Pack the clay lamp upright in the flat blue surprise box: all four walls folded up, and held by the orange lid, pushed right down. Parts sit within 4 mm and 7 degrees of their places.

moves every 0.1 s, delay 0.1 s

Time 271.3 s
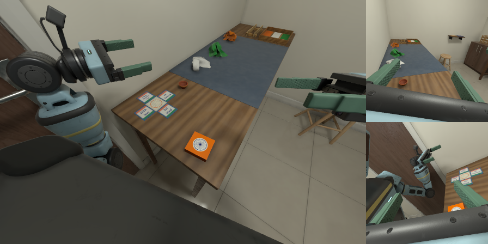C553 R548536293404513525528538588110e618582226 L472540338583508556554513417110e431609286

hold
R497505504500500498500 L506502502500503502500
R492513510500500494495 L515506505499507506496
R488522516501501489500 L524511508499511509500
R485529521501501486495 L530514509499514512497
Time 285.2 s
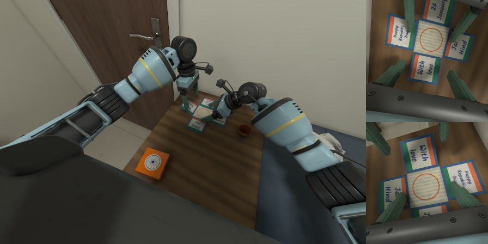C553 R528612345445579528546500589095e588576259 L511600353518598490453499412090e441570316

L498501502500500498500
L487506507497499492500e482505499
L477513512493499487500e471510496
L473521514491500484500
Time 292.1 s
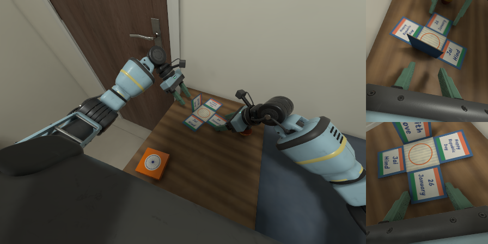C553 R543611329459581542571499571077e606580243 L505602357557577470453500411050e429578313

R487500491499519501500
R486500492500519500500
R486501493500519500500
R486501494500519500500
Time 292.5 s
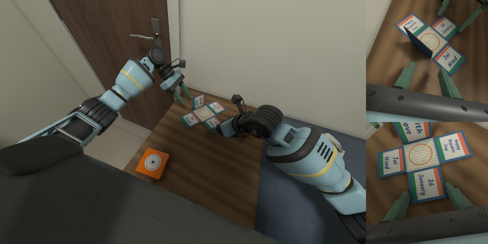C553 R536611325474581553590500544077e601587243 L505602357557577470454500411050e429578313

R485500495500519500500
R485500496499519500500
R485500497499519500500
R484500498500520500500e477501516
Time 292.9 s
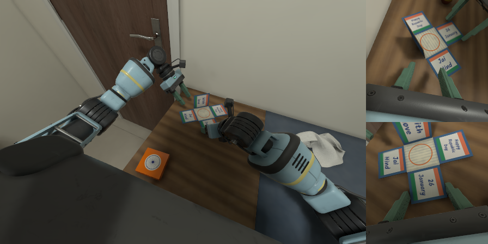C553 R530611323488581558598500520071e594590246 L505602357557577470453500411050e429578313

R486500499500516500500e483494517
R493500500500508500500e492494510
hold
R501501500500500500503 L500500500
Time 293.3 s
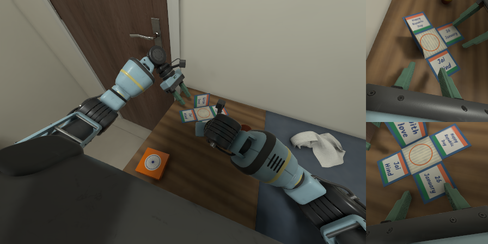C553 R525611322501581559600500498071e587589252 L505602356557577470453500411050e429578312

hold
R500500500500500500520 L500500500
hold
hold
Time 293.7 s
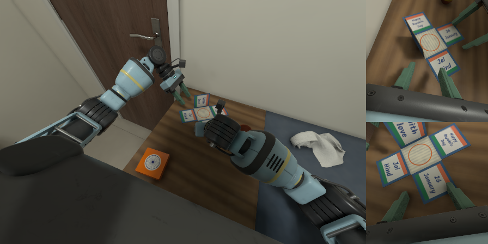C553 R525611323501581559600500498093e587589252 L505602357557577470454500411050e429578313

R502496500500497500500 L500500501
R506491501500491500500
R510493501500489500500
R511500501500489500500
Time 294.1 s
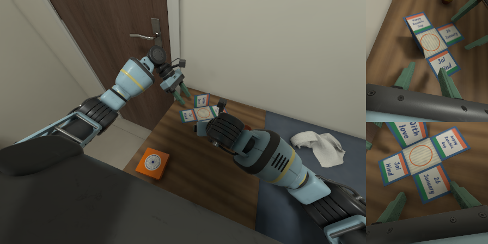C553 R526609323498581559600500504094e590588251 L505602357557577470454500411050e430578313

R509505501500490500500
R506508501500492500500
R503509500500494500500
R501508500
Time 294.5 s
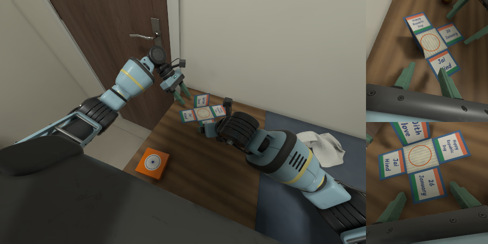C553 R530611323489581558598500519094e596587248 L505602357557577470454500411050e429578313

R500505500
hold
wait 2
R500505501499500501490
R500503501499500500500
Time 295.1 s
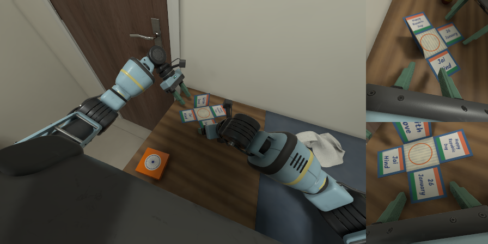C553 R530612323488580558598499521094e597587247 L505602357557577470454500411050e429578313

R500501501499500500479
hold
hold
hold
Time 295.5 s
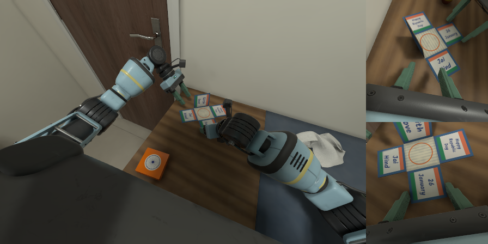C553 R531612323488581558598499521077e597587247 L505602357557577470454500411050e429578313

R499501499500501500493
R498499499500503500504
R495497499500506500500
R491497499500511500500
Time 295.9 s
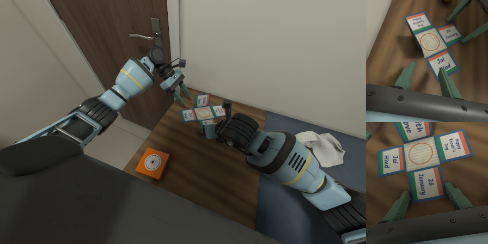C553 R530612323490581558598499518077e596587247 L505602357557577470453500411050e429578313

R486499499500516500500
R484500499499519500500e477495518
R484500500500519500500e480485523
R485499502500518500500e480481523
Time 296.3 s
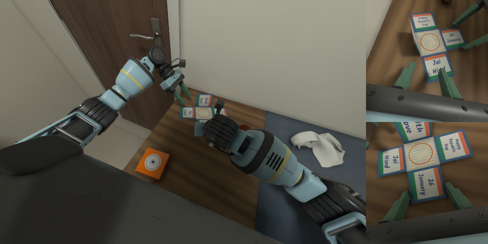C553 R524611323504581559600499494077e587588253 L505602357557577470453500411050e429578313

R485500502499518500500e477481522
R485499503500518500500e475480522
R485500504500518500500e474481520
R488500504500515500500e477484515
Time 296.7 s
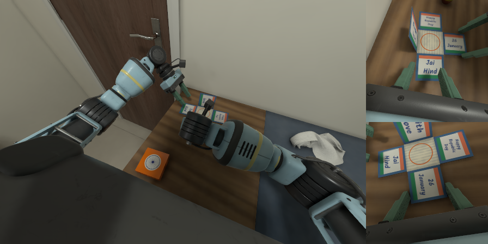C553 R517611324520581555594499466076e578579263 L505602357557577470454500411050e429578313

R492500503500510500500e484490509 L502500499
R497500502500505500500 L507507496
R499500501500501500510 L512513494
R500500500500500501500 L513514494
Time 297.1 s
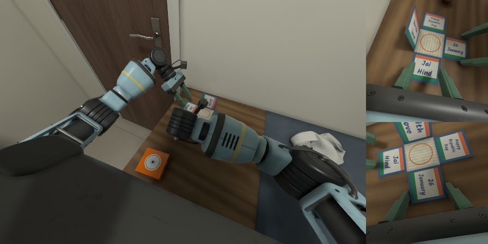C553 R515611325528581552589499454076e570574267 L507604356557577470453500412050e430579312

L511514495
R500501500 L506513496
R500503500e501494502 L503511498
R500505500e502492503 L501509500
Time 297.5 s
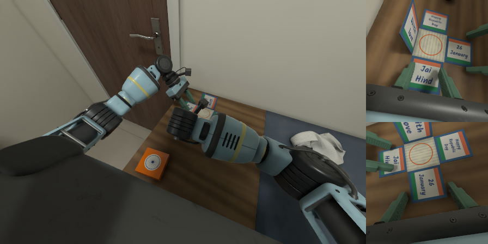C553 R514611325527581552589500454086e570574267 L510609354557577470454500411050e432582311

R500505500e501494502 L501507500
R500505500e501498501 L500505500
hold
hold
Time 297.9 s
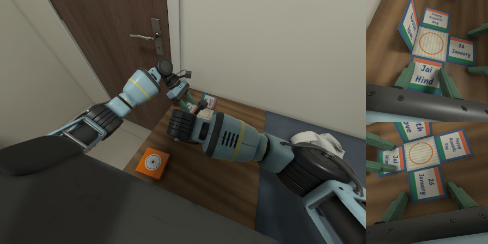C553 R515612325528580552589499454086e571571269 L511611354557576470453500412050e433583311

hold
R500503500499500501497 L500502500
R501501500499501500486e502495501
Re501494502
hold
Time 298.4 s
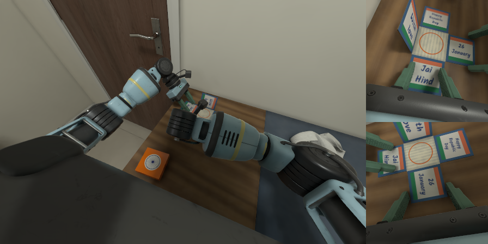C553 R515612325528581552589499454077e571570269 L511611354557576470453500411050e432583310

hold
R501500501499500500494
R501497501498500501500e501495501
R501494501497500502500e502489503
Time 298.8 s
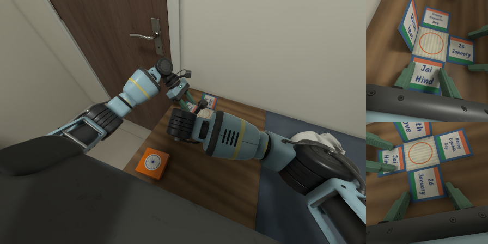C553 R515612325528581551589499454077e571570269 L511611354557576470453500411050e433583310

R501490502494501503500e503484505
R501488503491501505500e502486504 L500502500
R502486505489501506500
R503487506489500506500
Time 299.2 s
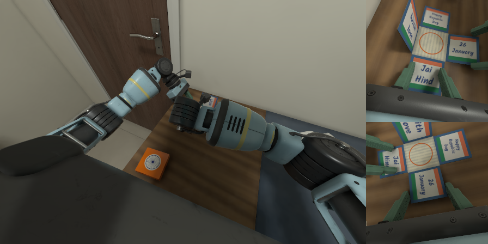C553 R515608326524587543589499454077e572564271 L511611354557576470453500411050e433583310

R503487507489500506500
R504488508488500506500
R504490509489500506500
R504491509491500505500
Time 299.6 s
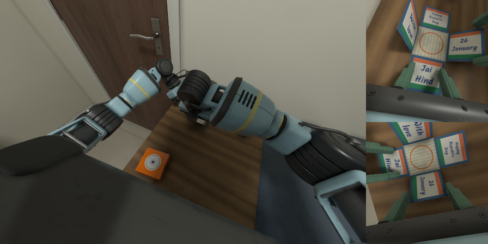C553 R517602329515595526589499454077e571561272 L511611354557576470453500412050e433583310

R503494507495500503500
R501498503499500501513
R501499501
hold
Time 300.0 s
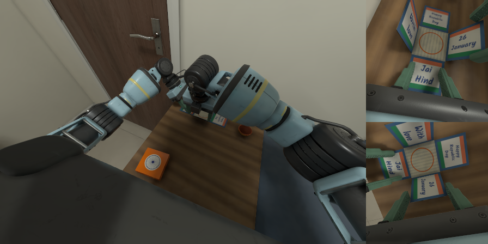C553 R518600331510598518589499454082e570559273 L511611354557576470453500412050e433583310

R500500501
R499502499501500499500
R494507488507500496500
R488513477513500493500
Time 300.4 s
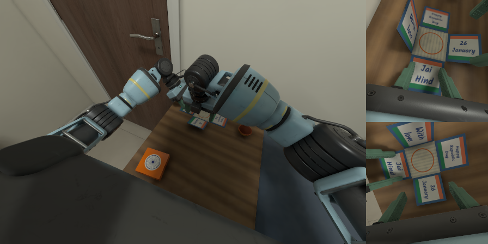C553 R518600331511598519589499454090e570559272 L511611354557576470453500412050e433583310

R487520475516500492503
R489523479516501491500e500509498
R491520485516500491500e497495502
R494512491515500492500e495484505
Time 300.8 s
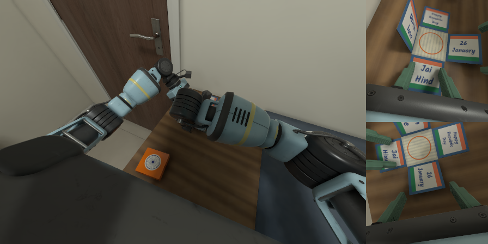C553 R513608321522589540588499453093e572564271 L511611354557576470453500412050e433583311

R498506496510500495500e496488504
R500503499e500497501
Re500499500
R500500500499500500465
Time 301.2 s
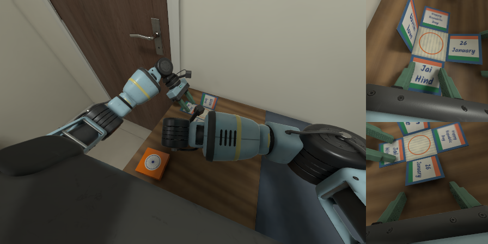C553 R511611319528580553589499454093e570559272 L511611354557576470453500411050e433582310

hold
hold
hold
R501499502500500500486
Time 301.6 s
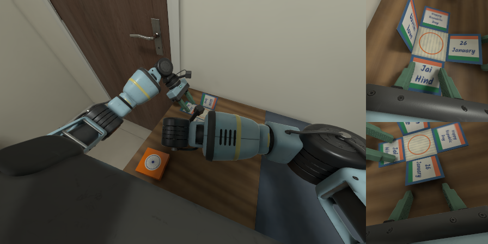C553 R511611319529580553589499454058e570559272 L511611354557576470453500412050e433583310

R503496507503500499500e501491502
R506491512505500497486e500480504
R508483515504500498500e503479503
R509477517e504482502
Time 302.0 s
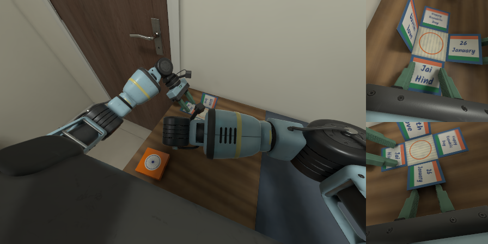C553 R513609322530577556589499454031e570555273 L511611354557576470453500411050e433583310

R511479520
R512483524
R514490527501500499500
R515496528502500499500
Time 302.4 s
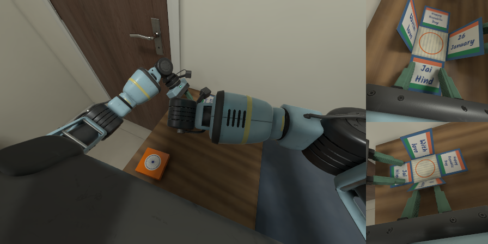C553 R517600331531577557588499453030e572548274 L511611354557576470453500411050e433583310

R515503528502500499500
R515510527502500499500
R512516523502500499500
R509517518502500499500
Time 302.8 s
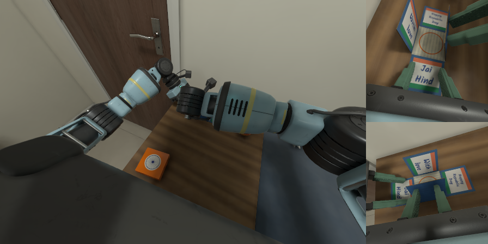C553 R524601343532575558588499453030e573549273 L511611354557576470453500411050e433583310

R506513511
R503508506
hold
R499500500
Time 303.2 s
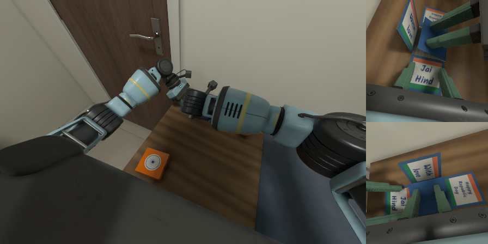C553 R527607348533573560588499453030e572552273 L511611354557576470453500411050e433583310

R498494496
R496489492
R494487489499500501500
R493487486
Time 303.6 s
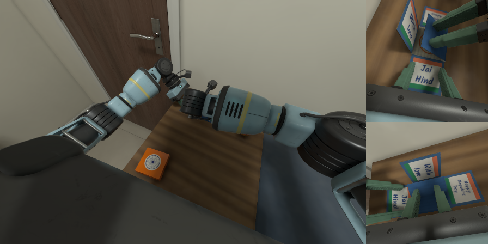C553 R526604346532573560588499453030e572551273 L511611354557576470453500411050e433583310

R492489484499500500500
R491492482498500500500
R490495481498500501500e499493501
R490497481e498496501
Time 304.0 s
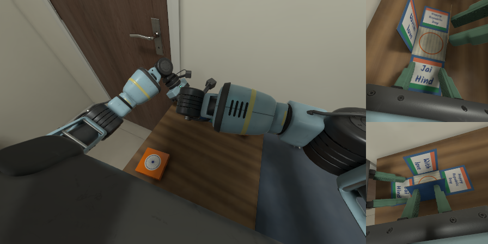C553 R522600339532575558588499453030e573549273 L511611354557576470453500411050e433583310

R491500483498500501500
R491503485
R492505486498500501500
R494506486498499501500
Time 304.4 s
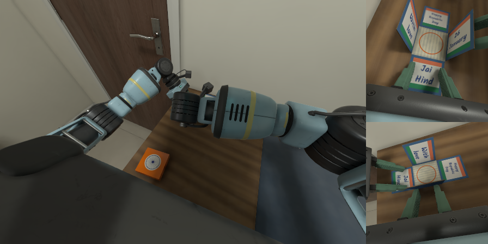C553 R518599332530576557589499454030e573548274 L511611354557576470453500411050e433583310

R499503486499492501500
R504499485499485500500
R509496485499482500500
R512497487499481500500
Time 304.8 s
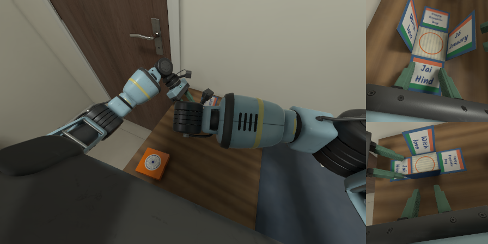C553 R517600325523578558593499464030e578548272 L511611354557576470453500411050e433583310

R514497491500481500500
R516498493500481500509e536491483
R517498495499481500500
R518499497499481500516
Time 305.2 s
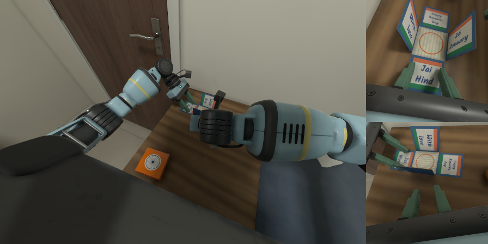C553 R523599320505578562600499493036e593545266 L511611354557576470453500411050e433583310

R517499500499482500500
R518500502499482500512
R518500504499481500500e525492479
R517500505499481500512e522492480
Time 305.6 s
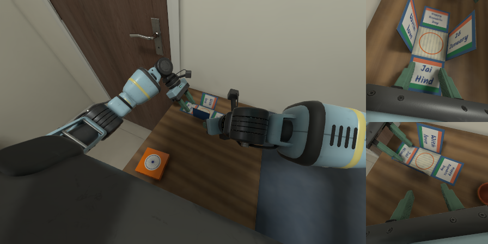C553 R531598320488579560598499521063e607543256 L511611354557576470453500411050e433583310

R516500507499481500500e516493484
R516502508499481500512e512493487
R516502509500481500500
R515502511500481500509
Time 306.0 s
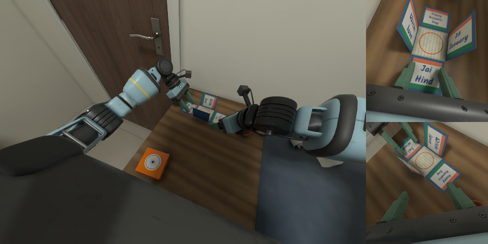C553 R538599322471580552588500548087e615540249 L511611354557576470453500411050e433583310

R513502512500481499500
R512502513500481499500
R510503514500481500500
R509503515499481500500
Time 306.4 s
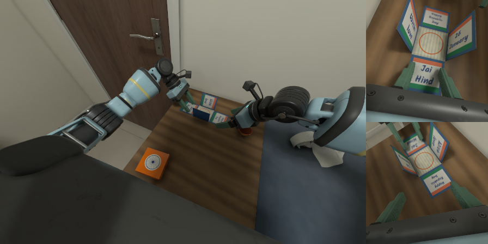C553 R544600328458580542571500571096e616540247 L511611354557576470453500411050e433583310

R507504515499482499500
R504503514500484499500
R502502508501490499500
hold
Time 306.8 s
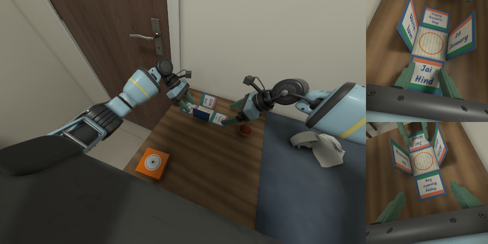C553 R548601334449581529549501587096e612546251 L511611354557576470453500411050e433583310

hold
R499514502500500500500 L502498499500500500496
R498526504 L504494498500500499488
R498526503 L510491495499500498500
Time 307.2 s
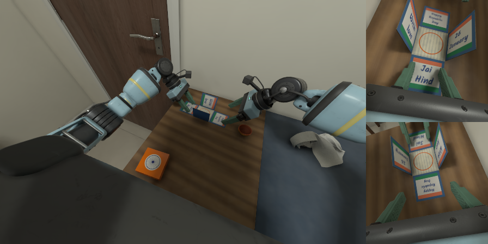C553 R548605335448581527546500589096e610550253 L511611353557576470453500411041e433583311

R499517501500500500500 L515492492499500498492
R500512500 L518496491499501498500
R500507500 L517502492499501498500
R500504500 L513505494499500498500
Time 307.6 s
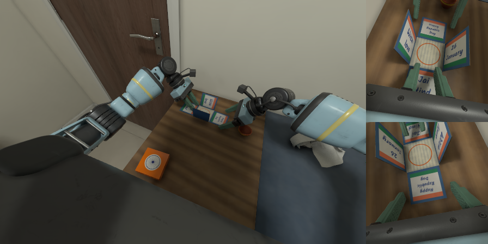C553 R547612336448581527546500589096e609553253 L517608351559574469453500412030e436583310

L508507496499500498500
L504508498
L501507500
L500504501
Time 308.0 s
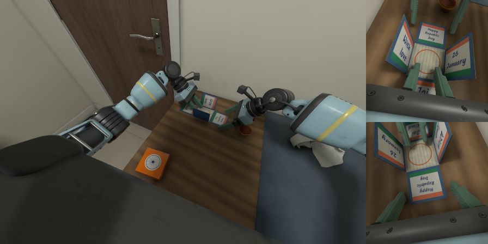C553 R547612336448581527546500589096e609553253 L521611348561572467453500412030e438585309

hold
hold
R500502500500500500487
R500501500500500500477 L500502501
hold
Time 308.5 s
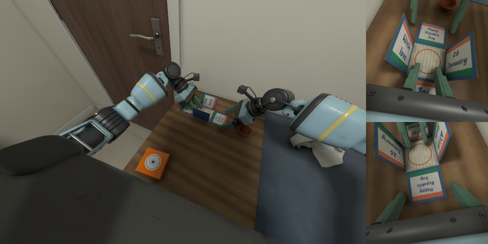C553 R547612336448581527546500589095e609553253 L521611349561572467452500412030e438585309

hold
hold
hold
R500498500499500498494
R499494500498500496500
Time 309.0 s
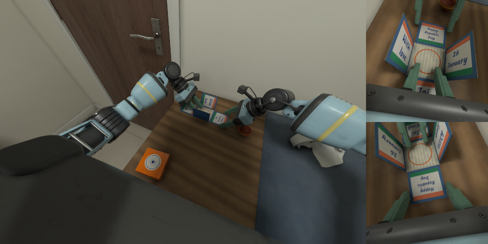C553 R547612336448581527546500589077e610553253 L521611349561572467452500412030e438585309

R498489501496500493500
R497487502495500491500
R495487502494499489500
R493487503494500489500e480476517
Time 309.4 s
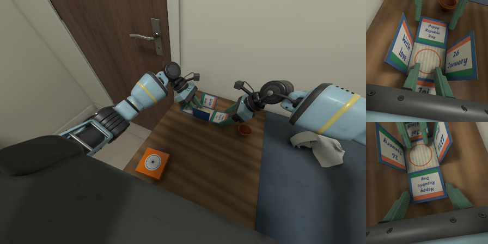C553 R547608336456587523547500589077e606547257 L521611349561572467452500412030e438585309

R491487504494500488500
R491487504494499488500
R490490504494499489500
R490492504495500490500
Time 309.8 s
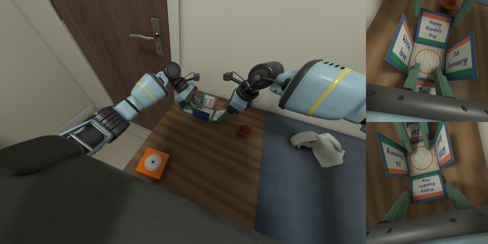C553 R544603337473595515546500589077e597538264 L521611349561572467452500412030e438585309

R492495503497500494500
R496498502499499498513
hold
hold
